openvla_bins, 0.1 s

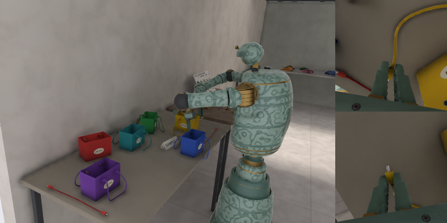R 252 36 1922, 7 97 21, -65 21 -74, 11. L 141 113 1673, 10 95 31, -4 -31 95, 11. Base. Camera 688, 6 -95 -31

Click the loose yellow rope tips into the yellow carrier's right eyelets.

122 126 122 125 163 139 0 124 123 133 129 102 118 0 128 128 128
